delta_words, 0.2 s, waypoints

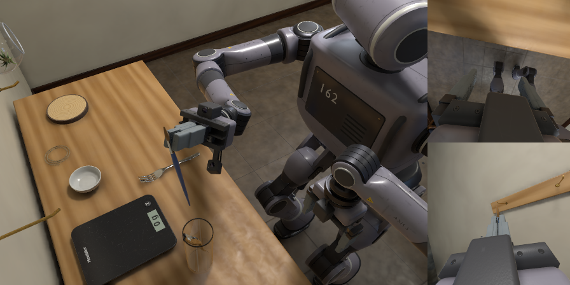R -63 407 368, -50 -48 -72, -85 9 53, 5. L 237 667 352, 0 100 0, -50 0 86, 94. Camera 787, 0 75 66, 100 0 0

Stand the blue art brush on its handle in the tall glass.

R right 10 up 5 near 18 ccw 3 tipleft 3 close 5 L right 0
